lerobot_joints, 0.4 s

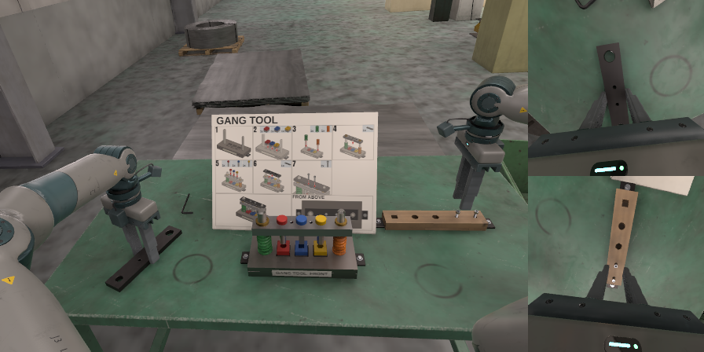R joints 114 58 -105 96 -77 93 -33, 597 -413 938, 0 1 -100, 94 -34 0, 33. L joints 112 35 -125 68 -65 77 -20, 736 353 874, 0 0 -100, -70 -71 0, 44. Torso joints 562. Base. Camera 45 193 1485, 82 -18 -54, -26 -96 -7
{"right_j1.pos": 113.9, "right_j2.pos": 58.5, "right_j3.pos": -105.5, "right_j4.pos": 96.2, "right_j5.pos": -77.2, "right_j6.pos": 93.4, "right_j7.pos": -33.4, "right_grip.pos": 26, "left_j1.pos": 111.7, "left_j2.pos": 34.9, "left_j3.pos": -125.0, "left_j4.pos": 67.6, "left_j5.pos": -64.9, "left_j6.pos": 77.3, "left_j7.pos": -20.0, "left_grip.pos": 34, "t1.pos": 561.9, "forward.pos": 0.0, "left.pos": 0.0, "turn_left.pos": 0.0}

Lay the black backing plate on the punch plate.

{"right_j1.pos": 113.6, "right_j2.pos": 58.3, "right_j3.pos": -105.5, "right_j4.pos": 96.3, "right_j5.pos": -77.3, "right_j6.pos": 93.1, "right_j7.pos": -33.1, "right_grip.pos": 26, "left_j1.pos": 111.7, "left_j2.pos": 34.9, "left_j3.pos": -125.0, "left_j4.pos": 67.5, "left_j5.pos": -64.9, "left_j6.pos": 77.4, "left_j7.pos": -20.1, "left_grip.pos": 26, "t1.pos": 561.9, "forward.pos": 0.1, "left.pos": -0.1, "turn_left.pos": 0.0}
